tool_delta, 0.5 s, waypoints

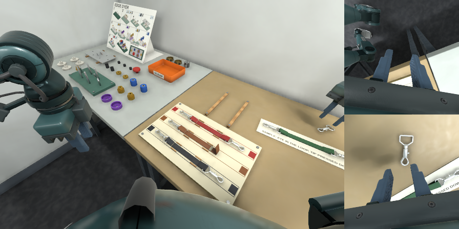R 563 383 357, -1 100 1, 49 1 -87, 32. L -216 304 210, 0 100 0, -19 0 98, 32. Base. Camera 445, 0 71 70, 100 0 0

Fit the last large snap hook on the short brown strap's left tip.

R523512522500500531500 L500500500500500500500 B500500500
